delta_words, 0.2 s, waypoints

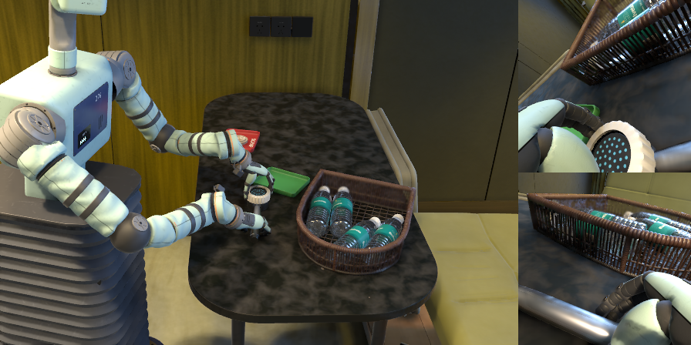R 13 1024 1548, 3 82 58, 100 1 -7, 34, tips 12 15 105, 18 63 105, 3 62 105. L 24 992 1700, 0 100 1, -90 1 -44, 65, tips 13 0 105, 18 -78 106, 3 -78 105. Base. Camera 1041, 1 48 88, 100 -3 0

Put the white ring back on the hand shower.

R left 2 down 3 away 1 tipaway 0 open 1t500500500i500501500m499502501 L left 2 down 2 near 2 cw 17 close 15t501477499i499514500m500510499 B500500500
